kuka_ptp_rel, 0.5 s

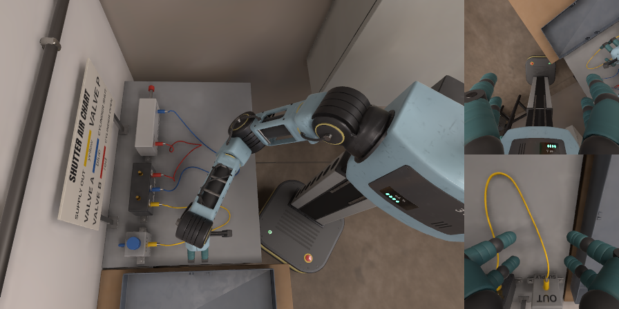R joints 2 37 -1 105 39 -103 -25, 409 -365 960, 0 0 -100, 81 58 0, 59, tips 19 -38 120, 19 38 120, -19 38 120, -19 -38 120. L joints 131 11 -98 79 -50 98 -21, 411 -13 1366, 0 0 -100, 0 -100 0, 112, tips 19 66 131, 19 -66 131, -19 -66 131, -19 66 131. Torso joints 861. Base. Camera 444 -291 1847, -33 -15 -93, -56 83 6

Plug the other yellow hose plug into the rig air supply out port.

END
